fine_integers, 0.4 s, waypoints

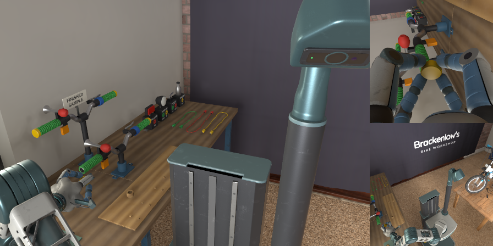R -262 -514 951, -94 -24 -25, 34 -72 -60, 30, tips 0 -25 157, 25 0 157, 0 24 157, -25 0 157. Base. Camera 384 158 1570, -83 -36 -42, -39 92 -2
-26215,-51446,95101,-20629,-10163,17492,3022,0,-2495,15694,2480,0,15718,0,2427,15695,-2453,0,15703,0,0,0

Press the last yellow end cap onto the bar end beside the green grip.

-27342,-56935,94901,-17387,-9290,18917,1562,0,-1864,15462,1350,0,15252,0,1345,15225,-1389,0,15285,-11,0,-7
